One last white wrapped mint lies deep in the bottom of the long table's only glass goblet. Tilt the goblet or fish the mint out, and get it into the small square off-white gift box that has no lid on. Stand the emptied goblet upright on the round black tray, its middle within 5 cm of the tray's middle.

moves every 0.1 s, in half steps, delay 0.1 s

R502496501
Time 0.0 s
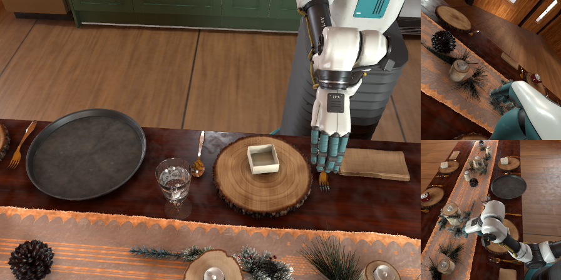C548 R566667395500600500491500400096t515488623i521606624m504606625r487607622l472604602e585680463

R488498501499502497500
R465500497497504494500
R436504493494504490500
R413504490490506488500
R398502491490508485500
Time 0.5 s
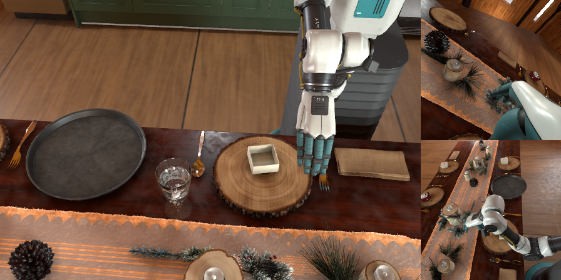C548 R557668393505600497489498401096t515488623i521606624m504606625r487607622l472604602e576682463

R395498494490508485500
R395498496490508485500
R394498500491508484500
R392496506492508482500
R391494510492508480500
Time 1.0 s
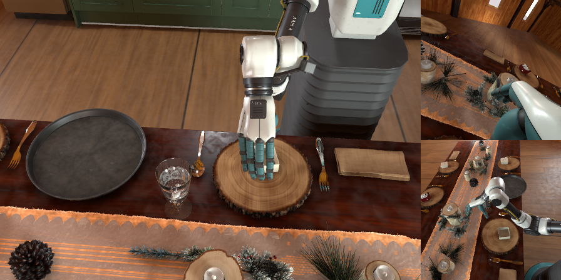C548 R529669391519598489481492402096t515488623i521606624m504606625r487607622l472604602e544683470

R392494515494508481500
R392494519493510478500
R395494523493510476500
R395496528493512476500
R395498530493512476500
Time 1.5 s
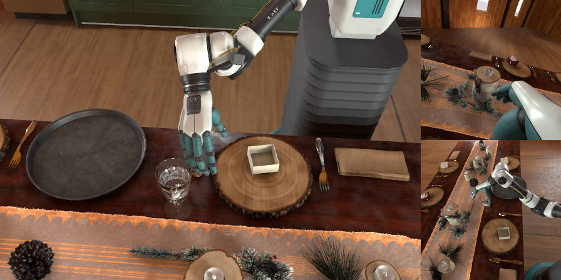C548 R500668394537591482472492404096t515488623i521606624m504606625r487607622l472604602e517674485

R396502533491514475500
R397508536489514474500
R400516539489516474500
R408528541488516471500
R415542541486516470500
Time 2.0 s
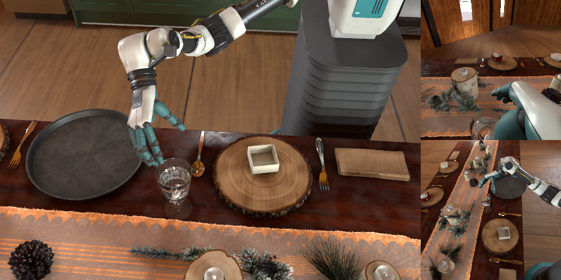C548 R474671402554578469458494409096t515488623i521606624m504606625r487607622l472604602e503665500

R431558536486516470500
R449572532487514468500
R471572525488512471500
R488570518491510475500
R501558512492508480500
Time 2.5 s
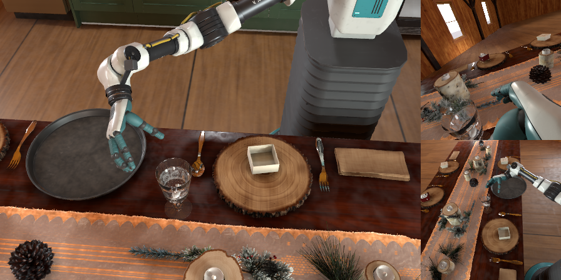C548 R459688409569557454446497416096t515488623i521606624m504606625r487607622l472604602e499663506

R507540508494506486500
R508522506498504492500
hold
hold
hold
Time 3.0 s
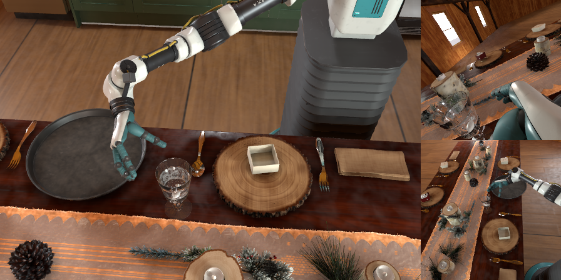C548 R459696410572548450443500418096t515488623i521606624m504606625r487607622l472604602e500666506

hold
hold
R506494506
R508492506
R508490506
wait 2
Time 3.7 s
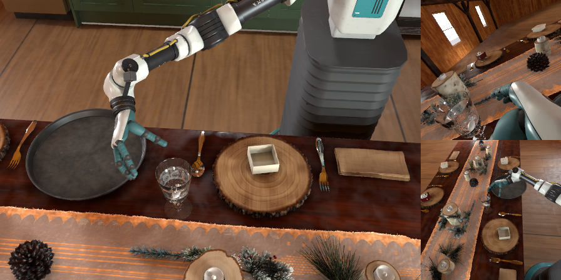C548 R460695411572549450443500418096t515488623i521606624m504606625r487607622l472604602e500666508

hold
R513498489
R522502476
R531506467
R540510463
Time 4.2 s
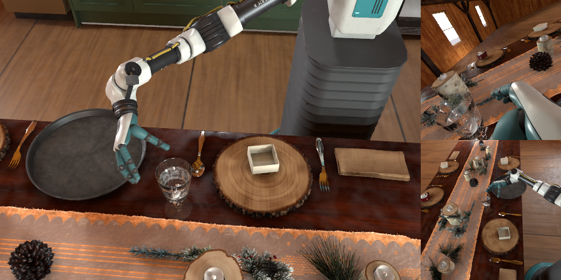C548 R462696407572549450443500418096t515488623i521606624m504606625r487607622l472604602e501667506

R548510462
R550512466500502500500
R546510470
R544508473
R536506479
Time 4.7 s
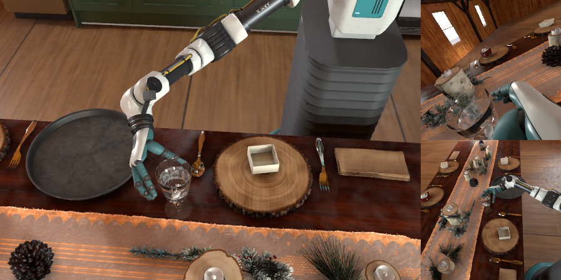C548 R473700397571549449442500418096t515488623i521606624m504606625r487607622l472604602e505673504

R532506483
R523502487
R518500492
R511498497
R506496501
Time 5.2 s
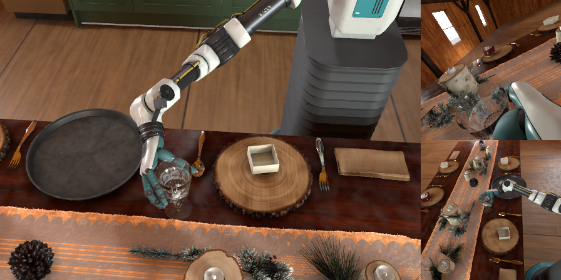C548 R479702393571548449442500418096t515488623i521606624m504606625r487607622l472604602e508677503

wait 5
R501496503
hold
hold
hold
Rt500505501m500495500r500495500l500497502
hold
